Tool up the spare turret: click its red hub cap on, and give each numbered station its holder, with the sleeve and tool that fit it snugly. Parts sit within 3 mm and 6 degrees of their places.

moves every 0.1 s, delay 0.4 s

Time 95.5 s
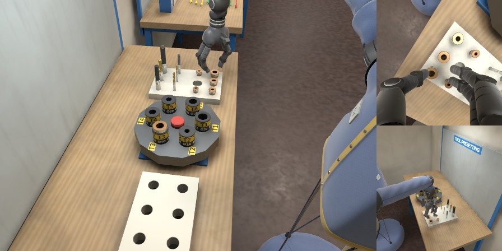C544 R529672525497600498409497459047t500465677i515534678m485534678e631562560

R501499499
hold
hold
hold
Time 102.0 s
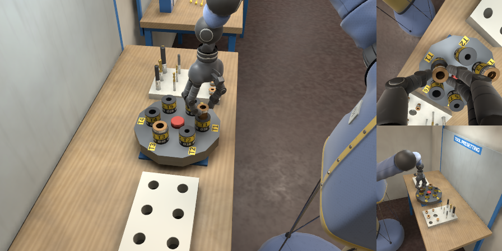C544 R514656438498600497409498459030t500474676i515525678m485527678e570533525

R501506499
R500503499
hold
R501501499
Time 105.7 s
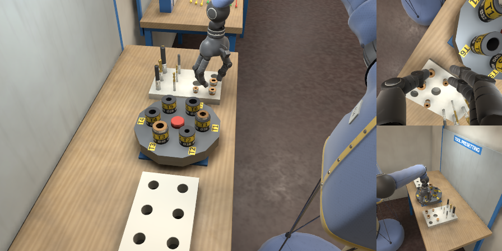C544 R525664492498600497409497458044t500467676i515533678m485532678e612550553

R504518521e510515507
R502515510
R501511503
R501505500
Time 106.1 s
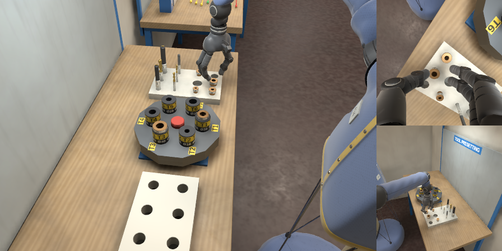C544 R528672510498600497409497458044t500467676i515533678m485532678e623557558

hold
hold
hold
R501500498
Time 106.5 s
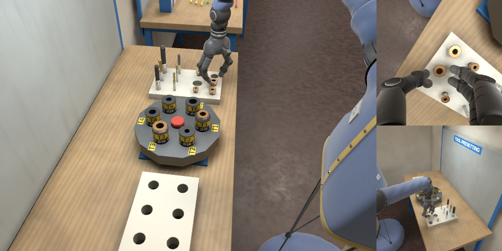C544 R529677513498600498409497458044t500467676i515533678m485532678e623560559

R501503498
R501505498
R501506499
R501506499
R500506499t500504500i500495499m500497500
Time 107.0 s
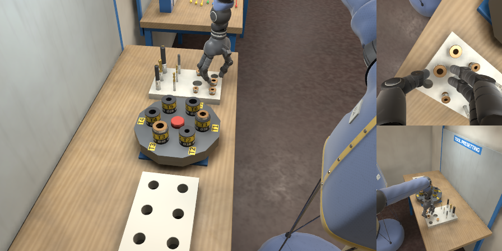C544 R529677513498600498409497459044t500467676i515533678m485532678e623561559

R500505498t500505500i500494499m500496500
Ri500495500
R501500499t500505500i500496500m500496500
Rt500505500i500496500m500496500
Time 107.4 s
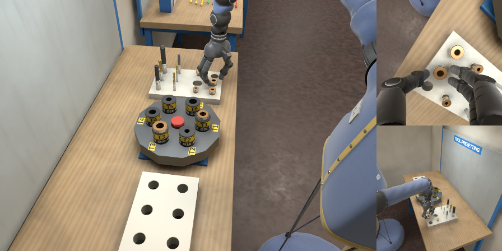C544 R529681513498600498409497459043t500467676i515533678m485532678e623562559

Rt500505500i500495500m500496500
Rt500505500i500495500m500500501
Rt500502499i500499499m500499499
Rt500506497i500496498m500495498
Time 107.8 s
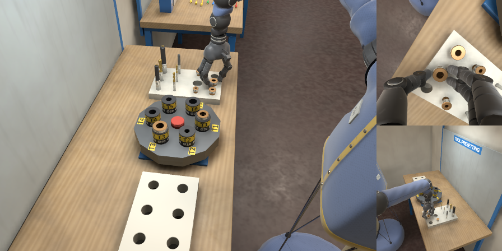C544 R529682513498600498409497459032t500473676i515527678m485527678e623563560

Rt500510496i500493497m500492497
Rt500507498i500494499m500494499
Rt500507498
Ri500494499
R500496498t500508497m500494498
R500488498t500509497i500493498m500493498
R500479498e505492498
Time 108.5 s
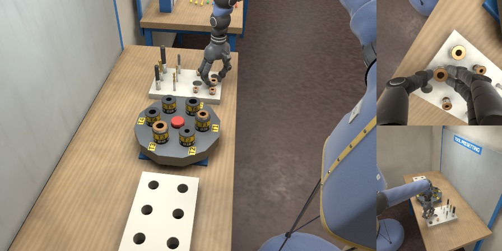C544 R529682513498600498409497459027t500476676i515524678m485525678e623563560

R499471495e505487497
R497467489t500510497i500492498m500492498e500487496
R492467477t500511497m500491498e489483493
R487470466e478479489
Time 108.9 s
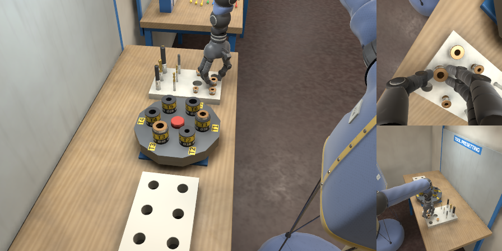C544 R529678513497600498409497459026t500476676i515524678m485525678e623561559

R483473458i500492497e470477486
R482475454500500500500i500491497e467478483
R481477452e466479482
R482478452e466481481
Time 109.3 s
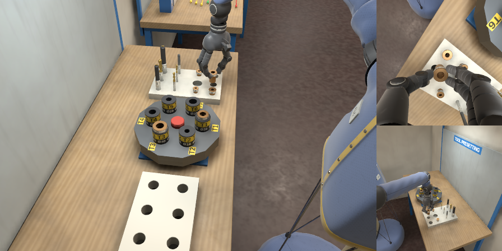C544 R526666505497600499409497459026t500476676i515524678m485525678e619553556

R481479452e465482480
R481481452e466483479
R482483454e467485478
R483485457e470488479
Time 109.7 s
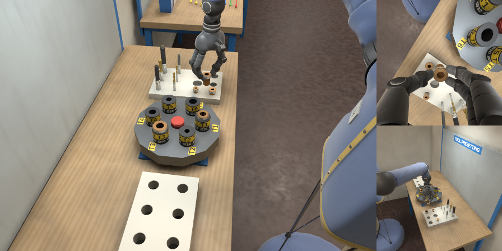C544 R517655483497600499409497459026t500476676i515524678m485525678e604542547

R486489463e475491483
R489493470e480495486
R494500481
R497505490
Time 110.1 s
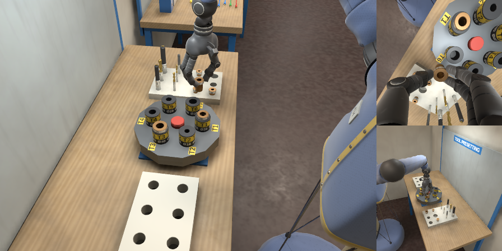C544 R510650467498600499409497459026t500476676i515524678m485525678e589534537

R499505495
R500502497
hold
hold
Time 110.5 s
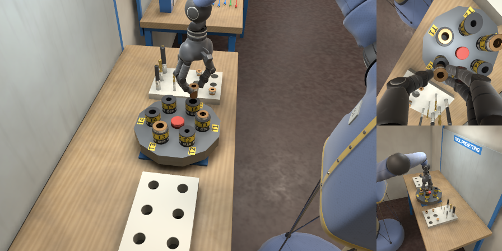C544 R506650459498600499409497459026t500476676i515524678m485525678e582533532

R501503498500500501500
R501507498
R501508498
R501506498
R501506498
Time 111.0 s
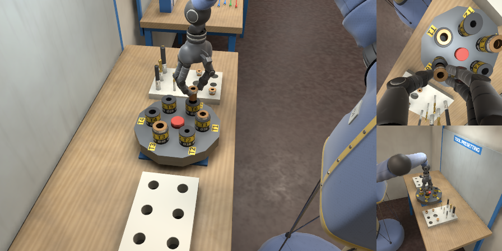C544 R506651458497600499409497459026t500476676i515524678m485525678e581534533

R501507499
R500508499
R500508499e497504501
R501508498
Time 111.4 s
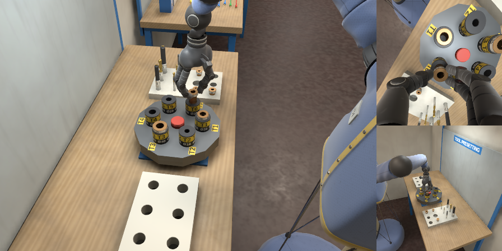C544 R506655458497600499409496459026t500476676i515524678m485525678e580536533

R501507498
R501506499
R501504499
hold
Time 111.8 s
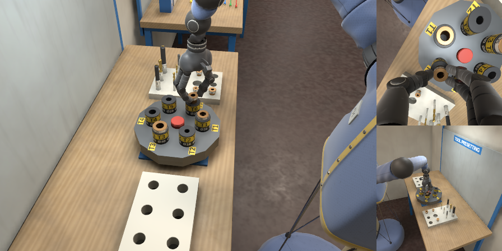C544 R506659458497600499409497459026t500476676i515524678m485525678e578538533

R501501499501500500500
hold
hold
R501502499t500506498i500496499m500496499
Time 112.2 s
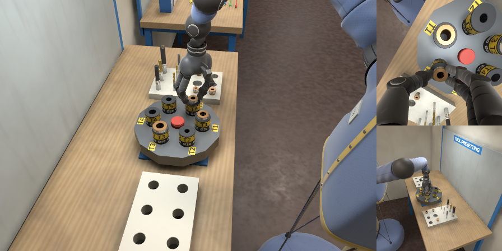C544 R506661458496600499409496459026t500476676i515524678m485525678e578539534

Rt500501500i500500501m500500501
Rt500499500i500502500m500502500
Rt500498500i500503500m500503500
Rt500497499i500505500m500505500
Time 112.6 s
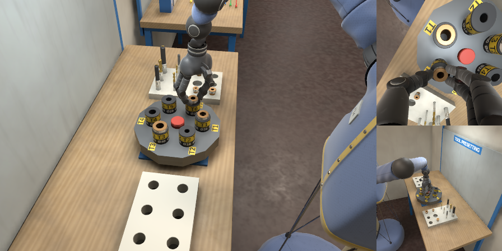C544 R506661458496600499409496459026t500476676i515524677m485525678e577539534

hold
Rt500498500i500505501m500505501
Ri500505501m500505501
Rm500505501
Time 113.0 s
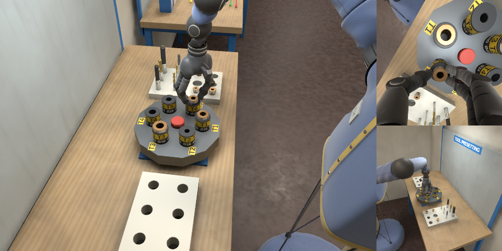C544 R506661458496600499409496459029t500473677i515524677m485525677e577539534

Ri500505502m500506502
Ri500505502
hold
Ri500505502m500500501
R501496499t500498500i500507502m500498499
R501487499i500508502
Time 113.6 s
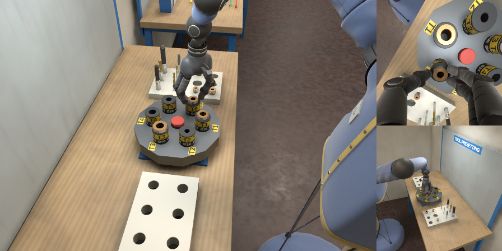C544 R506661458496600499409496459035t500471677i515527677m485529677e577539534

R503480503i500504501
R506478509i500498500
R511484518i500496499e524497511
R515494527e529503517
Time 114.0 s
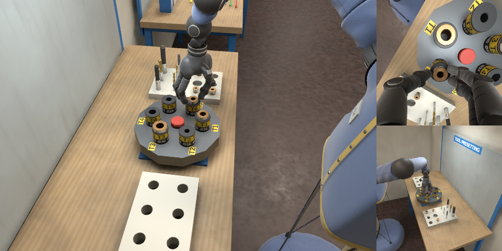C544 R506660458496600499409496459039t500470677i515532679m485531679e578538534

R519504535e533511522
R521512539e534518525
R522517540500500499500e535522526
R522520540e535523524
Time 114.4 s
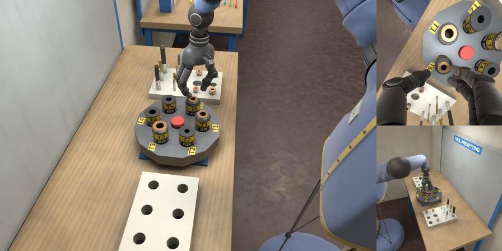C544 R509654464496600499409496459039t500469677i515531678m485530678e588536538

R521522538e533524522
R520523535e531525520
R517524529e525523517
R512524522e516520512
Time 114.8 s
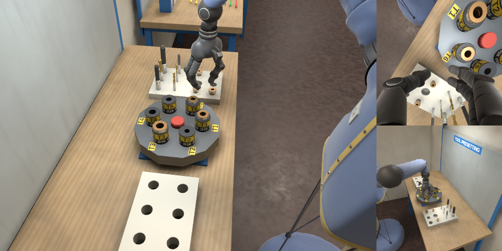C544 R519661482497600498409496459039t500469677i515530678m485530678e602544548

R508521514e509516508
R504516506e504512505
R502511501
R501505499
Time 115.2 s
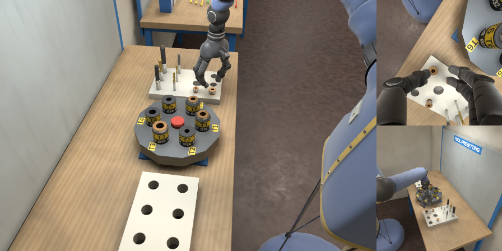C544 R525670494497600498409496459039t500469677i515530678m485530678e613553555

hold
hold
R500500499
R500503499
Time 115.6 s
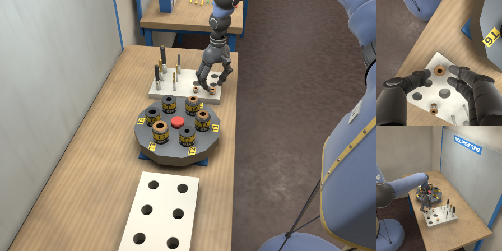C544 R527677497497600499409497459039t500469677i515530678m485530678e613556556

R501505499
R501506498
R501506498
R500506498t500504500i500496500m500496500
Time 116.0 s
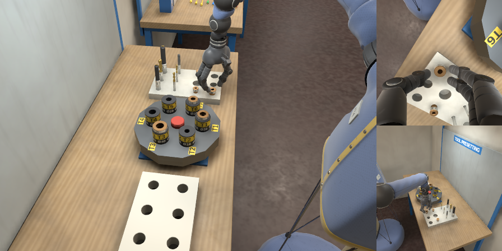C544 R527678498497600499409497459039t500469677i515530678m485530678e613557556

R500505499t500505500i500495500m500495500
R500503499t500505500i500495500
Rt500505500i500495500m500495500
Rt500505500i500495500m500495500
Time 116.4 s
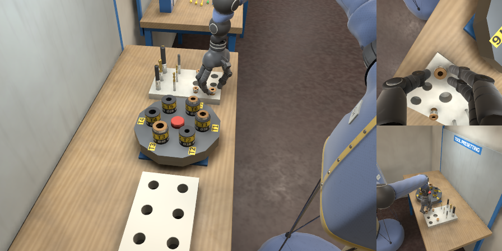C544 R527681497497600499409497459038t500470677i515530678m485530678e612559556

Rt500505500i500495500
Rt500499500i500495500m500495500
Rt500503498i500498499m500498499
Rt500508497i500495498m500495498
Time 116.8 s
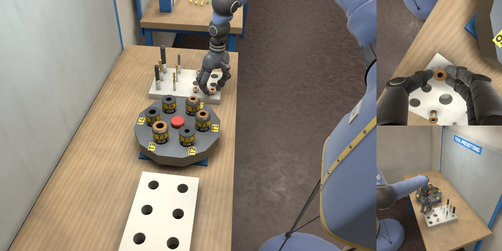C544 R527682497497600499409497459025t500476677i515523678m485524678e611559556

Rt500514495i500493497m500494497
Rm500493498
Ri500492497m500492498
Ri500491497
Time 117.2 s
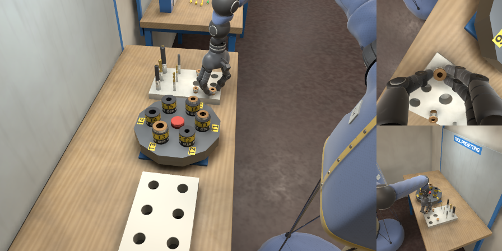C544 R527682497497600499409497459023t500476676i515522678m485522678e611559556

R501496498
R501487499
R500476498e507491499
R497466495e505484496
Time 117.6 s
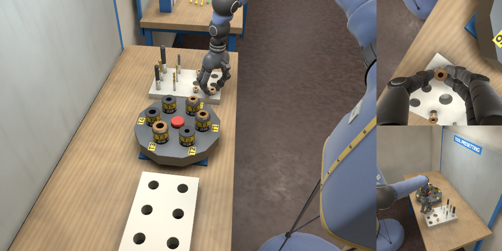C544 R527682497497600499409497459021t500478676i515522678m485522678e611559556

R493459490e500480493
R483458482e487477488
R473461473e474475483
R466469466e462476478
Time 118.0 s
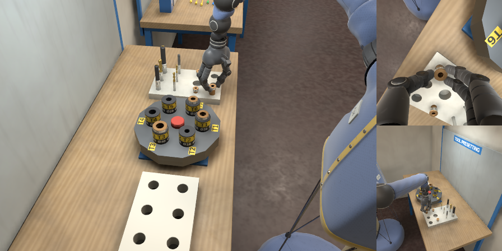C544 R526674497497600499409496459021t500478676i515522678m485521678e613555555

R462474463e459479476
R461478461e458482475
R461480461e458484474
R461483460e458487473
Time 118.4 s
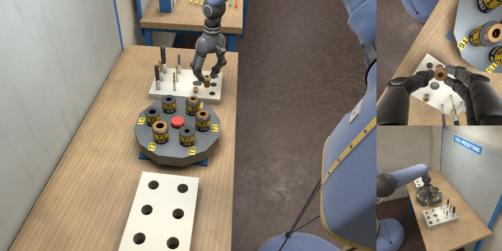C544 R516659487497600499409497459021t500478676i515522678m485521678e603544548

R461485460e459490472
R461487460e459492470
R461488460e461493469
R461491460e462495469
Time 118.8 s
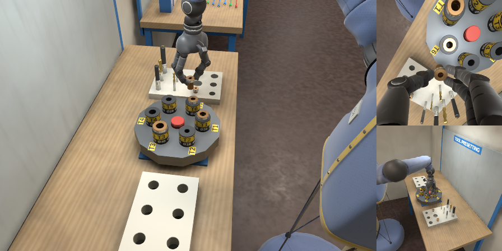C544 R499651472497600499409497459021t500478676i515522678m485521678e584536536

R463493462e464499470
R469498468e469502475
R476503474e475505480
R485508483499500501500e483508490
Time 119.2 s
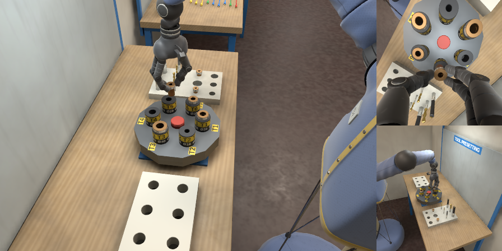C544 R482646455498600499409498459021t500478676i515522678m485521678e566532521

R493511491e490509497
R499507498
R501502499
R500499498
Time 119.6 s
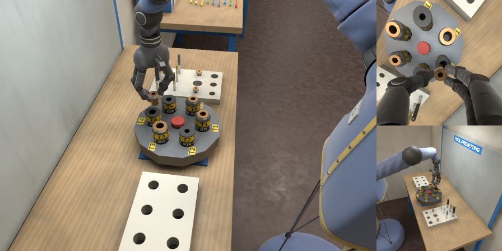C544 R471648445498600499409498459021t500478676i515522678m485521678e555533511

R500499498
hold
hold
Rt500510497m500492497
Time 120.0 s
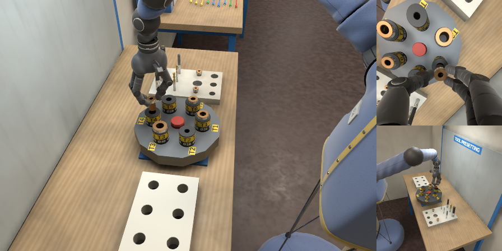C544 R470650444497600498409497459021t500478676i515522678m485521678e554534511

hold
R501498499
hold
hold
hold
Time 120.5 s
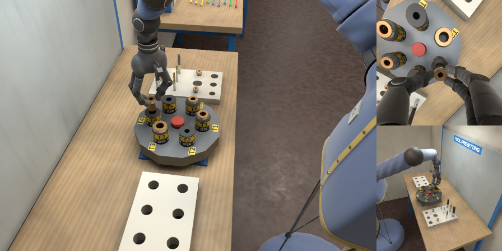C544 R470651444497600498409497459021t500478676i515522678m485521678e554534511

R501503499501500501500
R501507498
R501508498
R500506498
R500507499
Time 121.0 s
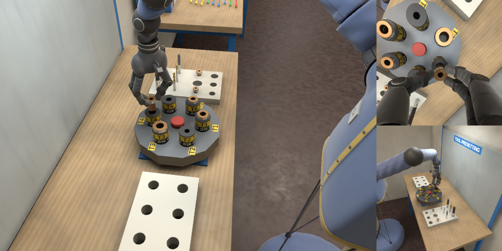C544 R470651445497600499409496459021t500478676i515522678m485521678e554534512

R501508499
R501511499
R501513499
R501511499
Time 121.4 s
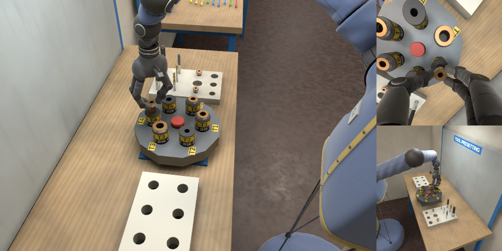C544 R470655444496600499409496459021t500478676i515522678m485521678e552536512

R501506499500500501500
hold
hold
hold
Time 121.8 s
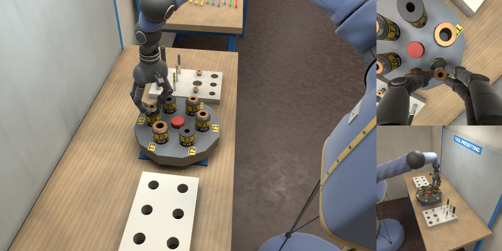C544 R470661444496600499409496459021t500478676i515522678m485521678e551540513

R500500499t500508497i500493498m500494498
Rt500503499i500498499m500498499
Rt500499500i500501500m500501500
Rt500498500i500502500m500502500
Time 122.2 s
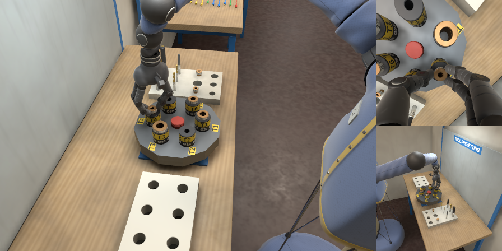C544 R470661444495600499409495459021t500478676i515522678m485521678e551540513

Rt500497500i500504500m500503500
Rt500497500m500504500
Rt500497500i500504500
Ri500503501m500503500
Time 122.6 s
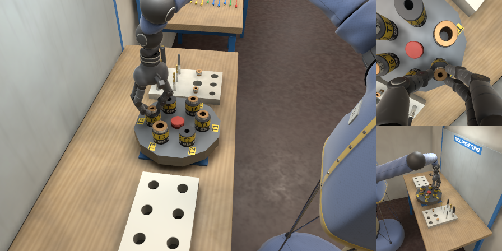C544 R470661444496600499409495459024t500476676i515523677m485522678e551540513

R501499498i500503501
Rm500502500
Rm500501500
Ri500503501m500499500
hold
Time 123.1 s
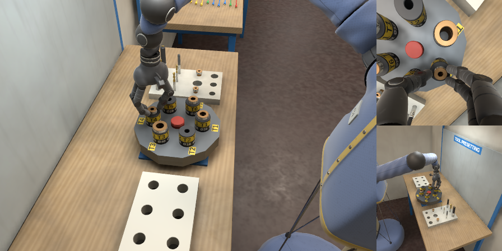C544 R470661444495600499409495459032t500472676i515526677m485527677e551540513

R501498499t500498500i500504501m500501500
R501491500i500505501e502495499
R502484502e506490500
R507481511i500499500
R512485522
R517490534m500500501
R521494541e531501527
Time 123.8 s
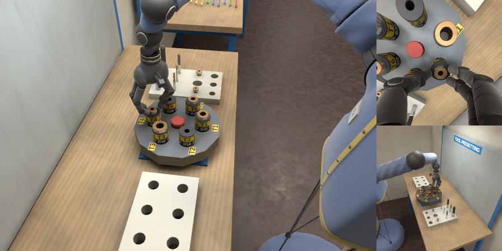C544 R471657445495600499409495459036t500471676i515531678m485528678e552538513

R524498545500500499500e534502528
R524499546e534504528
R524500546e535507529
R524501546e535508527
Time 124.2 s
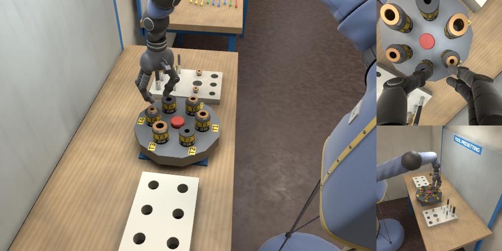C544 R477654458495600499409495459035t500471676i515529678m485528678e564537522

R525503547e535510526
R524503547e535510524
R524505546e535511523
R524505546e535512521
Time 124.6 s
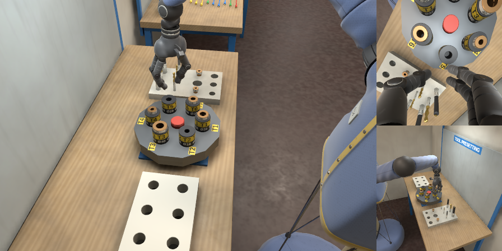C544 R487655478496600498409495459035t500471676i515528678m485528678e579538534

R524506546e534513520
R524508546e533515519
R524510546e532517518
R523513545e530518516
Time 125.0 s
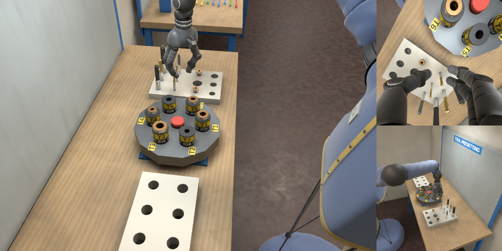C544 R499658501496600498409495458035t500471676i515528678m485528678e595543544

R521516541e526518514
R520520537501500499500e521519512
R515523528e515518510
R510524519e508517508
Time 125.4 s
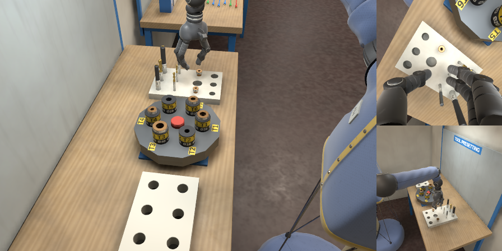C544 R507662518496600498409495459035t500471676i515528678m485528678e610549552

R505520509e502512505
R503516502
R502508499
R501502499
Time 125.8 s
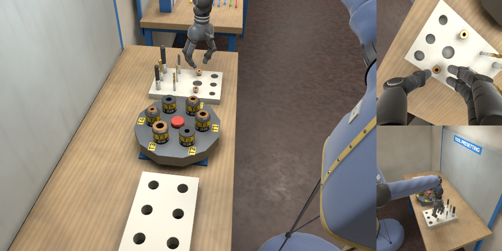C544 R514672531497600498409496458035t500471676i515528678m485528678e617556556

hold
hold
hold
hold
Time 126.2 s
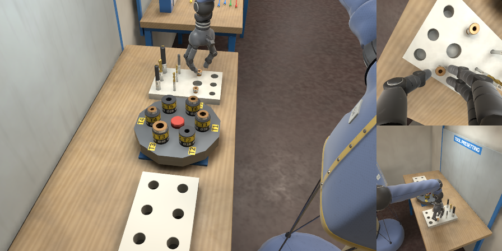C544 R514677532497600498409496459035t500471676i515528678m485528678e617558557

hold
R500498498
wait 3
R501500498
R501503498
R500505498
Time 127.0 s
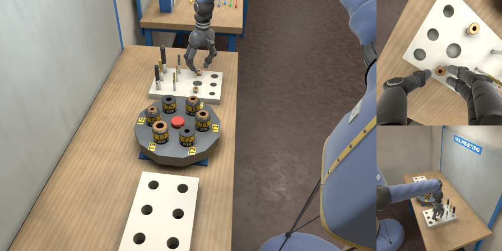C544 R514677532497600499409496459035t500471676i515528678m485528678e617558557

R500506498e500512504
R500506498e500516505
R501506499t500504500i500495500m500495500e501516505
R501504499t500505500m500494500
R500502499t500505500i500495500m500494500
